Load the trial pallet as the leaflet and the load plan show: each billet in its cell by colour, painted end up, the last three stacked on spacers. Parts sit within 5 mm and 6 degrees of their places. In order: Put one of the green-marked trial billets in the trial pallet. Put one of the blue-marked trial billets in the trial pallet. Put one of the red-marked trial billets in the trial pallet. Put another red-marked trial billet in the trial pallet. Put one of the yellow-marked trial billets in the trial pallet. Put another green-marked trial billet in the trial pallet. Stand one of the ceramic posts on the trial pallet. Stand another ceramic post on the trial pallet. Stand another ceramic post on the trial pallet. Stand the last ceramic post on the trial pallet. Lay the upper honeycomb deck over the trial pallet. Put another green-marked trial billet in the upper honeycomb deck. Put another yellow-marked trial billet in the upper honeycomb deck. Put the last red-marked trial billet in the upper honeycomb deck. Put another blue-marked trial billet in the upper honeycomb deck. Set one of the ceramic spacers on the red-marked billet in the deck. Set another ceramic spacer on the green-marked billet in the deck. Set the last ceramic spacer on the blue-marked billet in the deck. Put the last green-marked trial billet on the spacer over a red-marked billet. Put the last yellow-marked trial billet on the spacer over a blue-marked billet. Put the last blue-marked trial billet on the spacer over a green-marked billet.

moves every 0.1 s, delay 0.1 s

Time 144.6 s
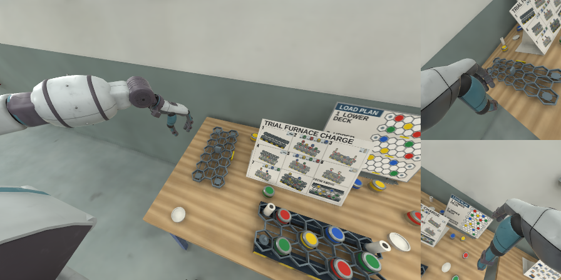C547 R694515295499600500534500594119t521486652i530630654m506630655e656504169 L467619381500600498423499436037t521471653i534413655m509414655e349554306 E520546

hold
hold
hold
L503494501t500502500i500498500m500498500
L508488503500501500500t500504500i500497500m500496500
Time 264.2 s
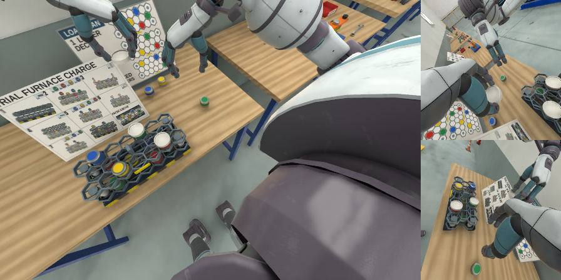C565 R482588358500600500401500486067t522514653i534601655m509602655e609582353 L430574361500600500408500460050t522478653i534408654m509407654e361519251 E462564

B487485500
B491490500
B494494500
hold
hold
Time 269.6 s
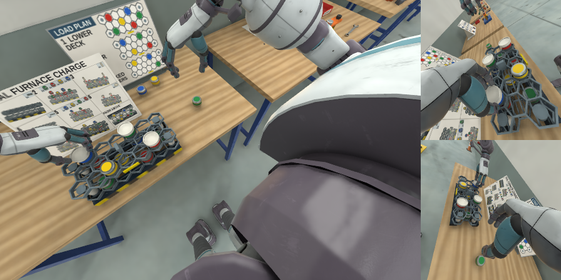C565 R482588358500600500401500486067t522514653i534601655m509602655e608582353 L384622296498600501433499425050t522478653i534408654m509408654e347538171 E462564

L500502500t500501500i500499500m500499500
hold
Li500499500m500499500
Lt500501500i500499500m500499500
Lt500502500i500497500m500497500
Lt500506500i500493500m500492500
Lm500493500
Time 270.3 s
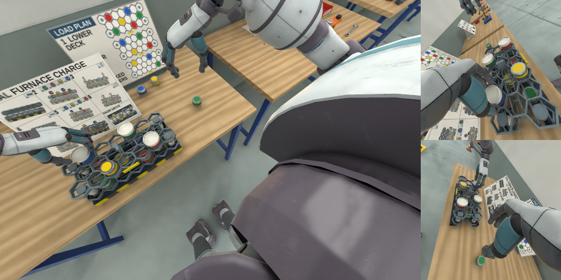C565 R482588358500600500401500486067t522514653i534601655m509602655e608582353 L384623296498600501433499425057t521482653i534404655m509404655e347538171 E462564

Lt500503500i499496500m500496500
hold
R500497501 L500496500
R501491501 L500489500
R506485507 L502480502e500490500
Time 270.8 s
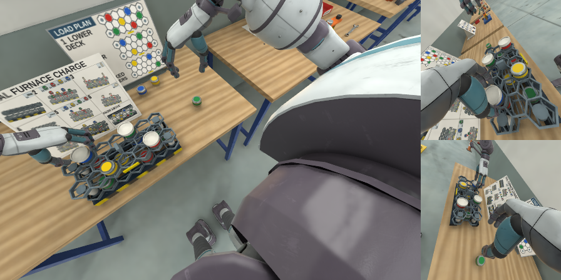C565 R482587358500600500401500486067t522514653i534601655m509602655e608581354 L384622296498600501433499425067t521486653i533399655m509398655e347538171 E462564

R514481516500501500500 L507471506t500499500
R524482528500502500500 L518469515
R532485536500503500500 L530475526500501500500
R536491539500503500500 L540484535499502500500e494489546
R537495541500504500500 L544492539e495489553
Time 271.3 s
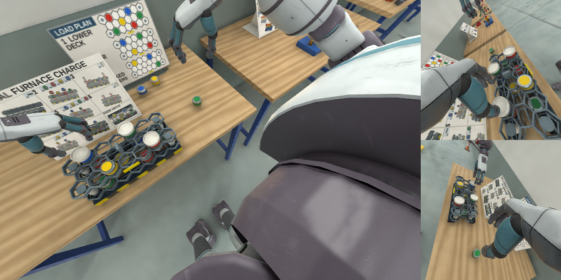C565 R492579370500600500401500488067t522514653i534601655m509602655e618572351 L392609303498600501433500426066t521485653i533399655m509398655e346532182 E462564

R533500537500504500500 L544497540500501500500e498491557
R526506530500503499500 L544502539500501499500e500495556
R517510519500502499500 L544504539501501499500e503496557
R508512510 L544506539501501499500e505497558
R503510504 L544507539e508499558
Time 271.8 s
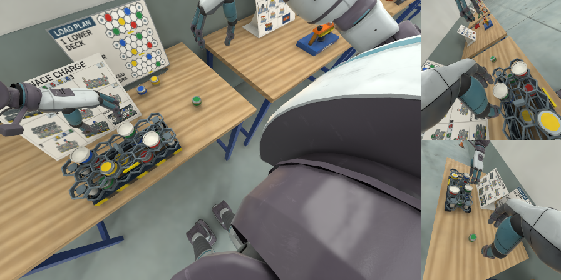C565 R506581385500600500400500493067t522514653i534601655m509602655e626567346 L415609323498600500431499427066t521485653i533399655m509398655e346529211 E462564

L544508539e511501558
L544508539501501500500e515500557
R500500499 L543510539e518502557
L544512538e520505556
L543512539e522507554
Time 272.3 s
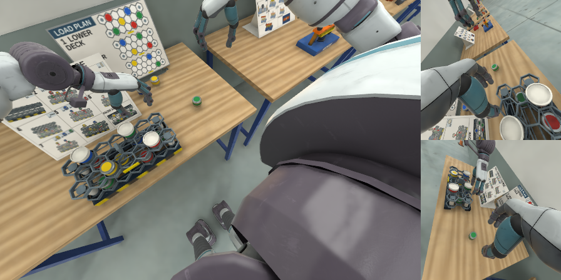C565 R506583385500600500400500494067t522514653i534601655m509602655e627567345 L437613342499600500430499428066t521485653i533399655m509398655e354529240 E462564

L543513539501500499500e525508552
L542513539e527509550
L542515538e529511549
L542518538e531513547
L541519539e534515545
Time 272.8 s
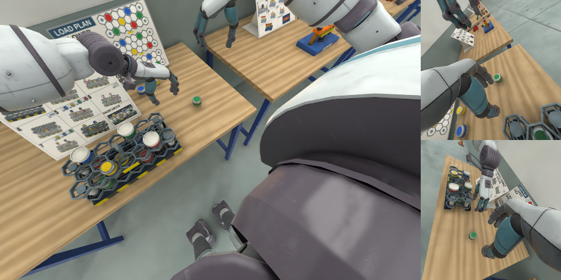C565 R506583385501600500400501494067t522514653i534601655m509602655e627567345 L459620361499600499430499428066t521485653i533399655m509398655e368534265 E462564

L540520539501500500500e535517542
L538526536e536521539
L535532534e535525535
L528536528e531526528
L520539520e524527519
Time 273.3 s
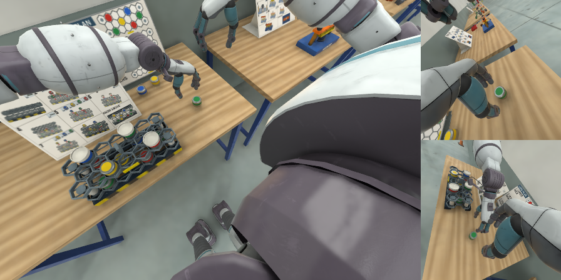C565 R506583385500600500400500494067t522514653i534601655m509602655e627567345 L478633379499600499430499429066t521485653i533399655m509398655e386544285 E462564

L510534512e515523510
L503525505e508516504
L499515501e502509500
Le500504499
hold
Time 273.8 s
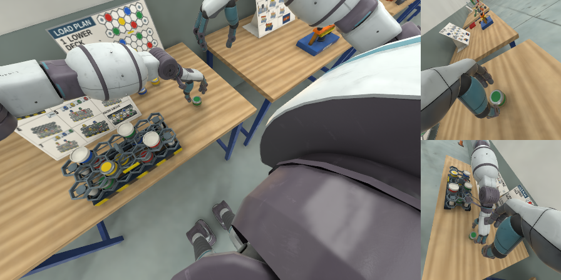C565 R506583385500600500400500494067t522514653i534601655m509602655e627567345 L483645383500600500430500428066t521485653i533399655m509398655e391552288 E462564

hold
hold
hold
hold
L501502499500500499500
L502505498
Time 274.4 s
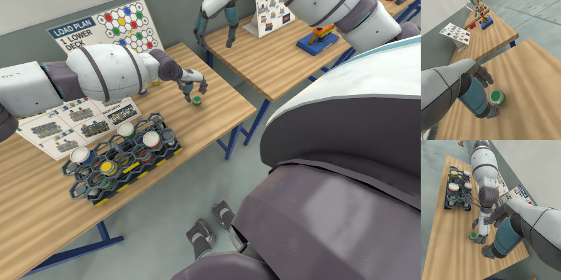C565 R506583385500600500400500494067t522514653i534601655m509602655e627567345 L483646383500600500430500428066t521485653i533399655m509398655e391552287 E462564

L501508499
L500510500t500498500i500502500m500502500
L500514500t500495500i500505500m500505500
L500516500t500495500m500505500e504507502
L500514500t500496500i500505500m500505500
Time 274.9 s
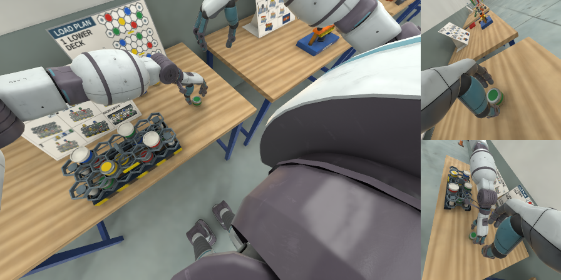C565 R506583385500600500400500494067t522514653i534601655m509602655e627567345 L483651383500600500430500428060t521482653i533402655m509402655e391556287 E462564

L500510500t500496500i500505500m500505500
Lt500496500i500505500m500505500
L500502500t500496500i500505500m500505500
Lt500496500i500505500m500505500
Lt500496500i500499500m500505500
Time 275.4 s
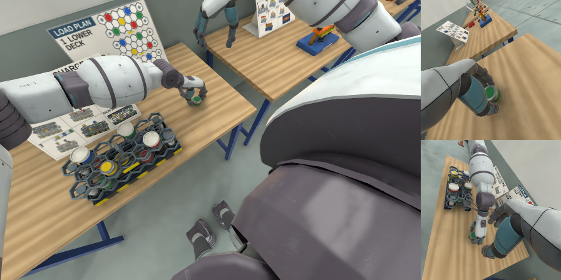C565 R506583385500600500400500494067t522514653i534601655m509602655e627567345 L483654383500600500430500428047t522476653i534409655m509409655e392557288 E462564

Lt500496500i500499500m500500499
Lt500496499i500503499m500503499
Lt501486497i499509498m500508497
Lt502478495i499514498m499513497
Lt502476494i499514498m499513496
L500496500t502476494m499513496
L500490500t502475494i498513497m500513496
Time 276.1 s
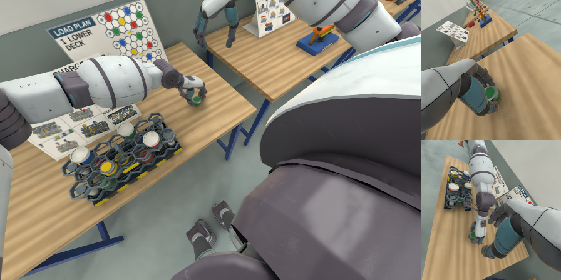C565 R506583385500600500400500494067t522514653i534601655m509602655e627567345 L483654383500600500430500428041t522473653i534411655m508412654e392557287 E462564

L499477498
L498461496500501500500e491475497
L494451487500502500500e484468491
L489451476500504500500e476469483
L483458465500506500500e470474475
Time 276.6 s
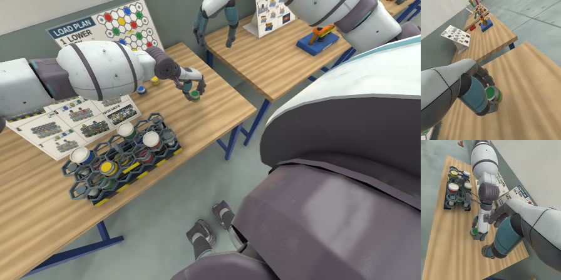C565 R506583385500600500400500494067t522514653i534601655m509602655e626567345 L480637378500600501428500430041t522473653i534411655m509412654e385546284 E462564

L478466458499508500500e467479470
L475471454499508500500e466482465
L475475453499507500500e466485462
L475475453499506499500e468486460
L474476453498505499500e470486458
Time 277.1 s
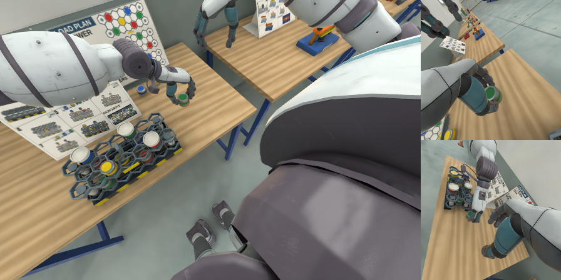C565 R506583385500600500400500494067t522514653i534601655m509602655e627567345 L469623356500600501420501440041t522473653i534411655m509412654e369537266 E462564

L473477452498505500500e471487456
L473477452499505500500e473488454
L474479451499505500500e474490452
L473478452499505500500e477490450
L474481451498505500500e479493449
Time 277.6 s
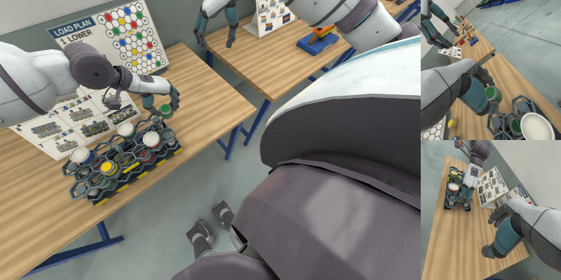C565 R506583385500600500400500494067t522514653i534601655m509602655e627567345 L454612330500600501415500447041t522473653i534411655m509412654e355531242 E462564

L474483452498505500500e481495448
L477491455498505500500e485499453
L481499463499504500500e489502461
L488507475e493505474
L494511487e497507488
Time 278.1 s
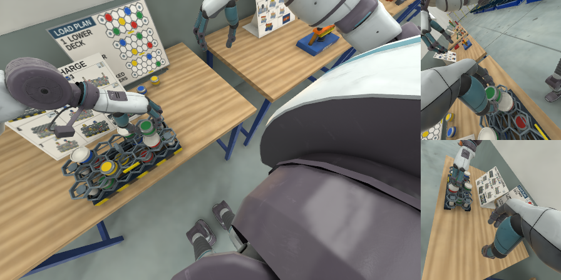C565 R506583385500600500400500494067t522514653i534601655m509602655e627567345 L445610312500600501412500452041t522473653i534411655m509412654e348531220 E462564

L498509496e500504497
Le501501501
hold
L501499499
hold
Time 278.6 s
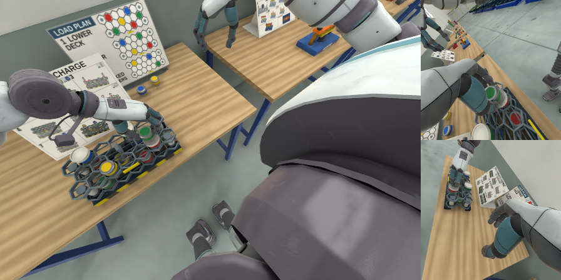C565 R506583385500600500400500494067t522514653i534601655m509602655e627567345 L445613312500600500412500452041t522473653i534411655m509412654e348532219 E462564

hold
hold
hold
L501499499
hold
L500498499
